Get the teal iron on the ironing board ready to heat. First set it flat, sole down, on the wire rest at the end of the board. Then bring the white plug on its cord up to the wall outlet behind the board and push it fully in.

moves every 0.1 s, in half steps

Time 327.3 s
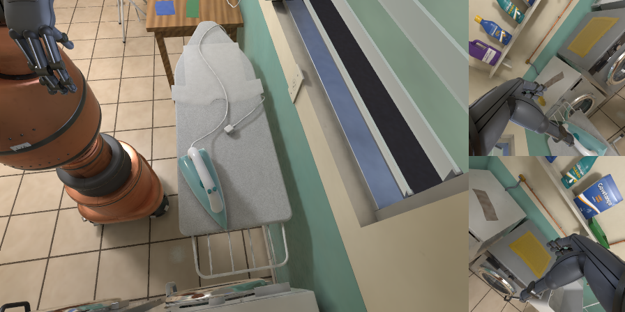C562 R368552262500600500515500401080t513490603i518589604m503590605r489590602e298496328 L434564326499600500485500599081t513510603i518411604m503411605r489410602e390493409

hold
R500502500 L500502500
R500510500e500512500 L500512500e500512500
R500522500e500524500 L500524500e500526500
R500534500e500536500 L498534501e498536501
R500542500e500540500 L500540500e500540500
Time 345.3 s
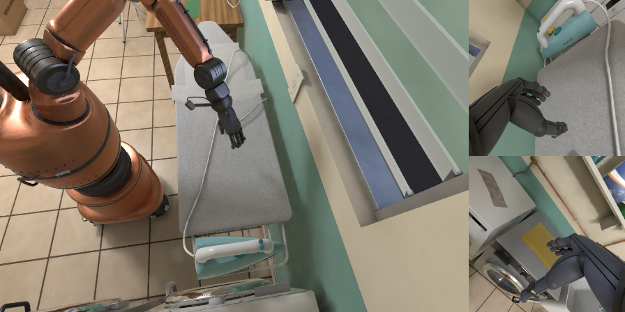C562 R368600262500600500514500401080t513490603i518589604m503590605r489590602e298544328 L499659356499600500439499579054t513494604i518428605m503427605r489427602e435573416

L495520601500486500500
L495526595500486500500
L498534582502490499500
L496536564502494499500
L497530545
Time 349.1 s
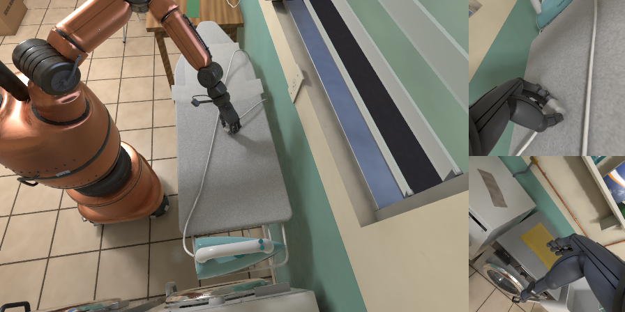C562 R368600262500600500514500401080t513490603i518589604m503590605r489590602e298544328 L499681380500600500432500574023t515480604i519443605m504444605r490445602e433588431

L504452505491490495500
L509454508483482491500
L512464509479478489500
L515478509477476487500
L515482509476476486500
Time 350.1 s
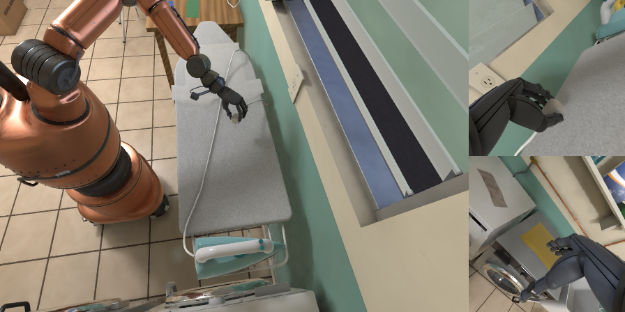C562 R368600262500600500514500401080t513490603i518589604m503590605r489590602e298544328 L507666382526591468414536535023t515480605i519444605m504444605r490445602e422589441

L513484507476474486500
L513484507475474487500
L513484507476476488500
L513486507477476487500
L513486507476474486500
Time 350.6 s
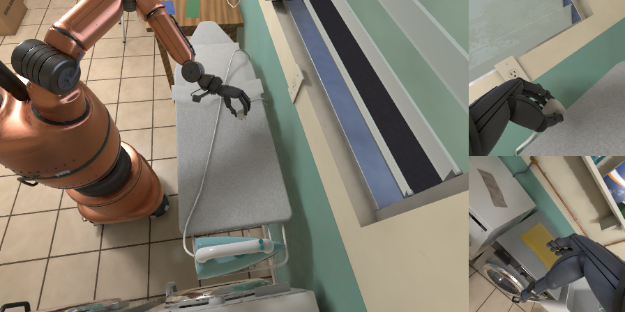C562 R368600262500600500514500401080t513490603i518589604m503590605r489590602e298544328 L511662384545579458414551504023t515480605i519444605m504444605r490445602e420595445

L513484507475474487500
L512484506476476488500
L512484506477476487500
L514484505477474487500
L515486506477474487500t502459478e512536496
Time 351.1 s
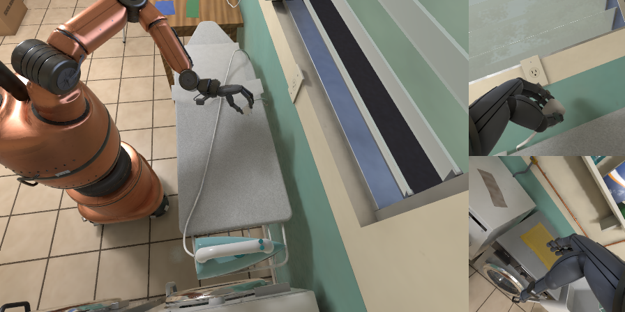C562 R368600262500600500514500401080t513490603i518589604m503590605r489590602e298544328 L515658386564562455424558472023t515480605i519444605m504444605r490445602e420605447

L514486505476474486500e517522492
L512484506475474487500e523516484
L514484505476476488500e525512483
L514486505477476487500e530514477
L514484505477474487500e530508477
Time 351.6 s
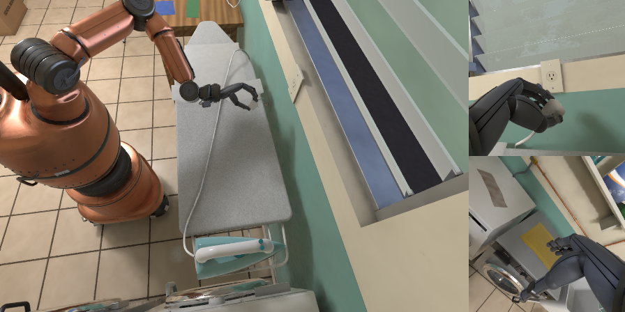C562 R368600262500600500514500401080t513490603i518589604m503590605r489590602e298543328 L520653388581544460441557443024t513480604i519444605m504444605r490445602e426610443

L514486505476474488500e530514474
L515484503476474486500e534510469
Re500502500 L515486503476474486500e534510469
L515482503477476487500e531508468
L515484503476476488500e533506464
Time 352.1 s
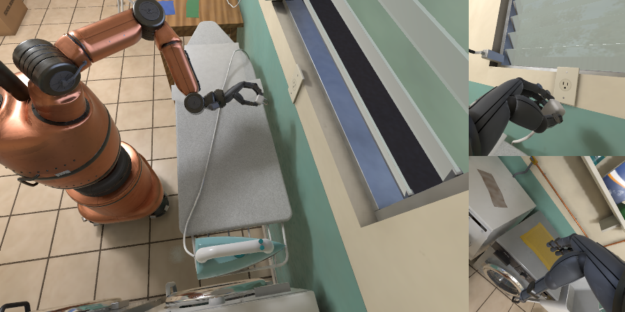C562 R368599262500600500514500401080t513490603i518589604m503590605r489590602e298544328 L525648389593526473464547420024t513480604i519444605m504444605r490445602e434612435

L515486503476474488500e532504463
L515484503476474488500e532504460
L514486502476474488500e530510464
L515482503476474486500e524514466
L519482505477474487500e525512463
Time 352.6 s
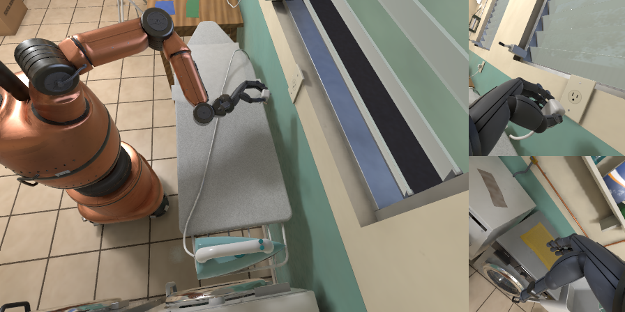C562 R368600262500600500514500401080t513490603i518589604m503590605r489590602e298544328 L529644391599510493490530405024t513480604i519444605m504444605r490444602e442615425

L526480505476476488500e525506460
L534478504477476487500e526508455
L539478508479478489500
L536482507484482492500
L525490506488488494500e514504472
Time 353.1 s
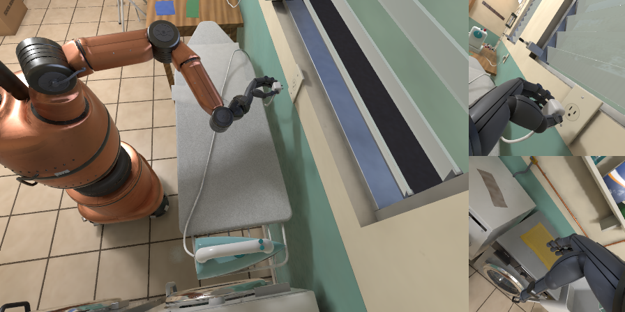C562 R368600262500600500514500401080t513490603i518589604m503590605r489590602e298543328 L538639393599501512512510401024t513480604i519444605m504444605r490444602e448618415

L512492503t505458478
L503494500499498498500
hold
hold
hold
L504498502
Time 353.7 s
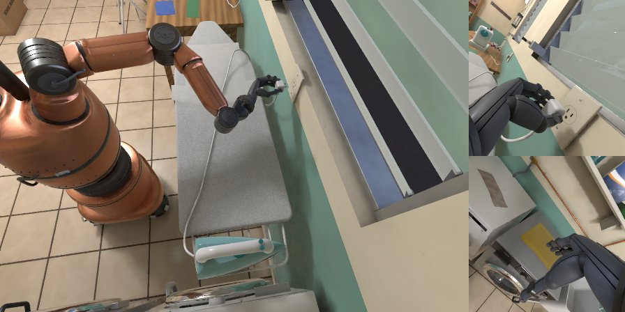C562 R368600262500600500514500401080t513490603i518589604m503590605r489590602e298543328 L540638394599499515515507401024t513480604i519444605m504444605r490445602e450617413

L510498503497500500500
L510498503
L510498503
L510498503498500501500
L510498503497502500500
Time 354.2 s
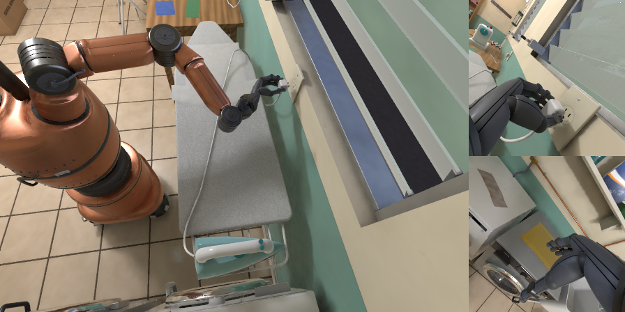C562 R368600262500600500514500401080t513490603i518589604m503590605r489590602e298543328 L543638394599500515515506401024t513480604i519444605m504444605r490445602e450618412

L510498503497502500500
L511498504t506458478
L511498501
L511498501
L510498503
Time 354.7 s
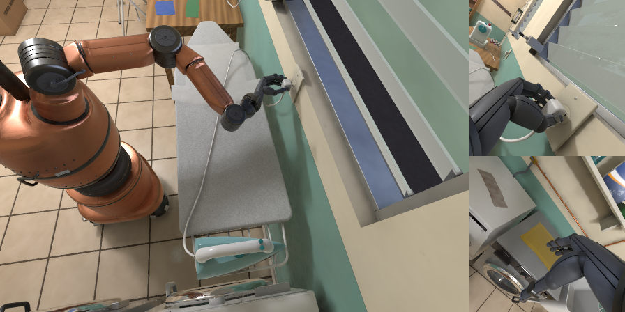C562 R368600262500600500514500401080t513490603i518589604m503590605r489590602e298543328 L546637395599500514514505401024t514480604i519444605m504444605r490445602e450618410

L510500503
L511500501
L511498501
L511498501
L510498503
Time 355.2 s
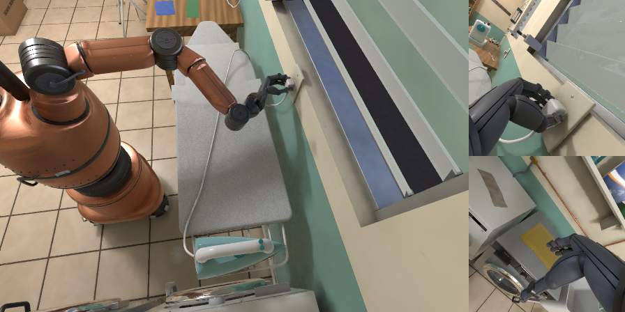C562 R368600262500600500514500401080t513490603i518589604m503590605r489590602e298543328 L549637395599500514514505401023t514480604i519444605m504444605r490445602e451619408

L510498503
L515500503
L520500502
L522500503
L526500505
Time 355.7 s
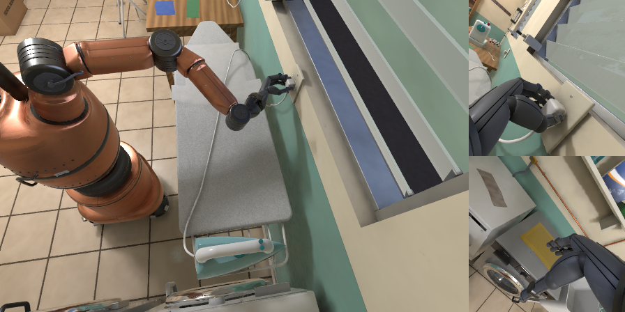C562 R367600262500600500514500401080t513490603i518589604m503590605r489590602e298543328 L549637395599500515515505401023t514480604i519444605m504445604r490445601e451619407

L531500504
L535500506
L538500506
R508500501 L541500506
R511500501 L508508501
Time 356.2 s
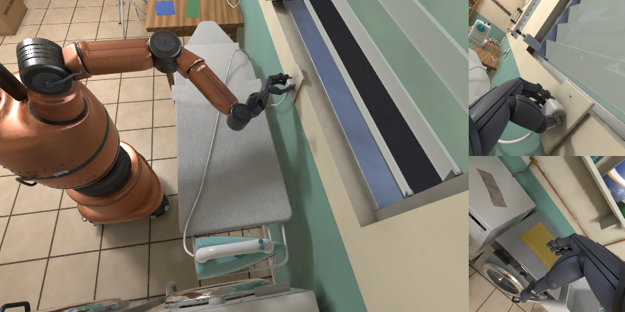C562 R366600262500600500514500401080t513490603i518589604m503590605r489590602e298543328 L550637396599500515515505401023t514481604i519445605m504446603r490446601e452620406

Li497523490m500511496r500504499
L511506501
L510504500500500503500
R503500500
hold
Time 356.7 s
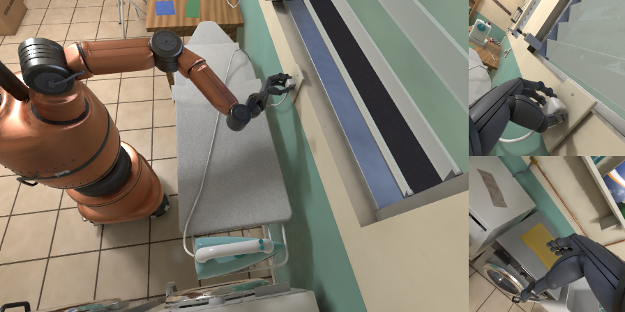C562 R368600262500600500514500401080t513490603i518589604m503590605r489590602e299543328 L550638396599500515515504401023t518481604i526445605m504446604r490449600e451620408

L507498499
L502498499r500502500
L497498500
R500500500
L499498498t500457478r500502500
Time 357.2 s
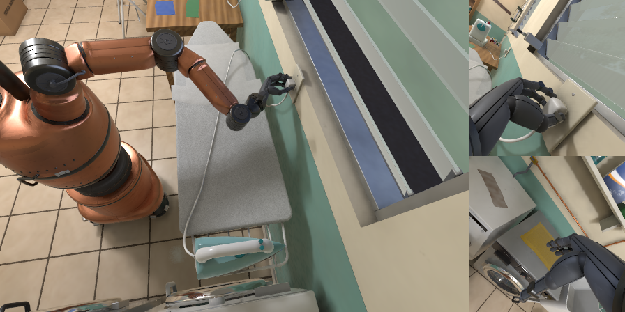C562 R368600262500600500514500401080t513490603i518589604m503590605r489590602e299543328 L549638396599501515515504401023t518482604i526446605m504446604r490451600e451619408

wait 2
Lt499474492i493515495m500507498
Lt500497500i499501500m500501500r500499500
Lt500502500i501498500m500498500r500497500
L499500498t500504500i503497500m500496500r500495500
Lt499508499i501491500m500491500r500490501
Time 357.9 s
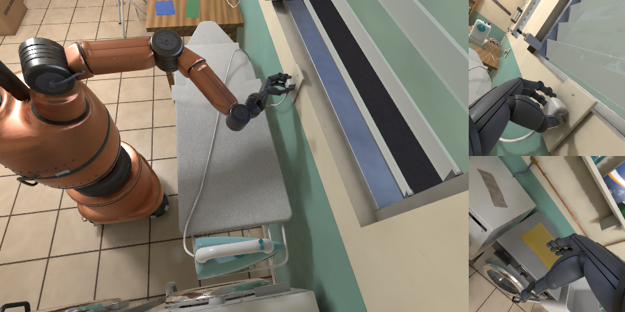C562 R368600262500600500514500401080t513490603i518589604m503590605r489590602e299543328 L549638396599501515515504401029t518484605i526442605m503443605r490450600e451619408

Lt497512499i498484500m500484500r500481502
Lt496508500i495486500m500488501
Lt497503500i494493500r500487500
Lt498500500i494500500m500499500r500494500
Lt499499500
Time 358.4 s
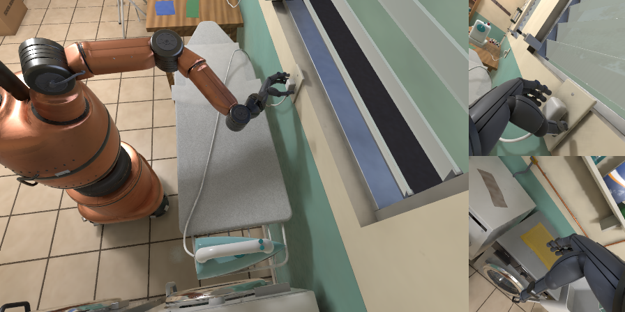C562 R368600262500600500514500401080t513490603i518589604m503590605r489590602e299543328 L549638395599501515515505401053t514493604i521428605m503429605r490429602e451619408

L489498499t499499500i497501500
L469498496
L449494494e493470523
L430490491e489458531
Re500500500 L419482490e484462535
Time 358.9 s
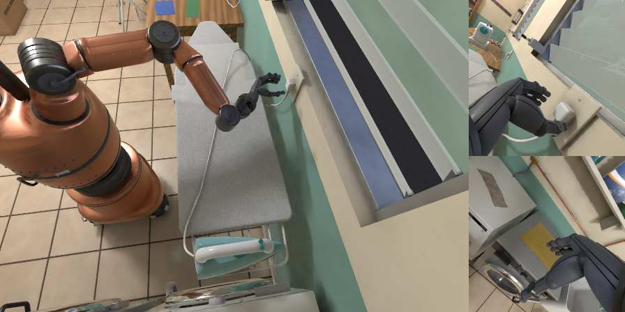C562 R368600262500600500514500401080t513490603i518589604m503590605r489590602e299543328 L539637394599501514514505401051t513493604i518429605m503429605r490429602e449614413

L420474489
L430470488
L445474492
L466482496
L486490498499500498500
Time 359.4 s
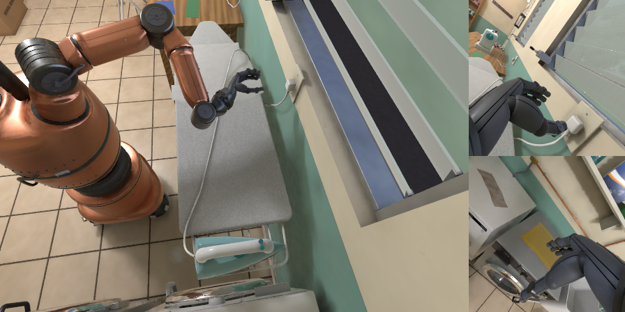C562 R368600262500600500514500401080t513490603i518589604m503590605r489590602e299543328 L522631392599501515514505401051t513493604i518429605m503429605r490429602e446607420

hold
hold
hold
hold
hold
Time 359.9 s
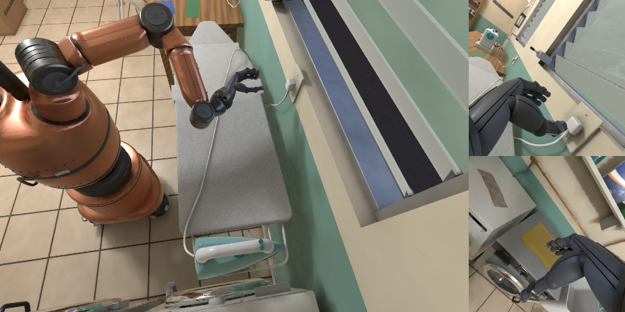C562 R368600262500600500514500401080t513490603i518589604m503590605r489590602e299543328 L522631391599500514514504401051t513493604i518429605m503429605r490429602e446607420

hold
hold
hold
hold
hold
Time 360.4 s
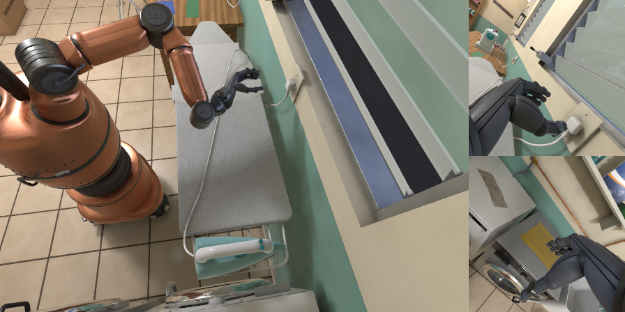C562 R368600262500600500514500401080t513490603i518589604m503590605r489590602e299543328 L522631391599500514514505401051t513493604i518429605m503429605r490429602e446607420

done
